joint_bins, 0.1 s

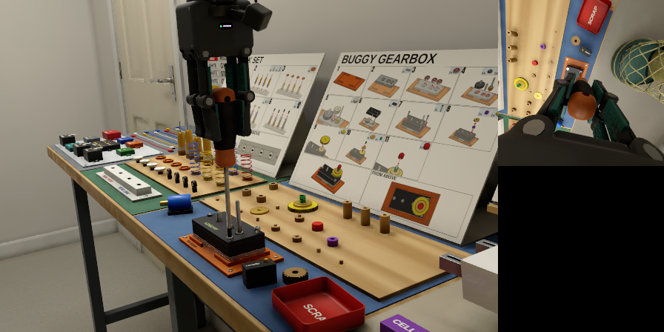R joints 91 43 91 113 -88 -91 -1, 672 -111 195, 0 0 -100, -94 33 0, 30. Torso joints 710. Camera 213 -556 291, 73 64 -24, 65 -76 -6

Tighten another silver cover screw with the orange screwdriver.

127 128 129 128 128 127 167 48 128
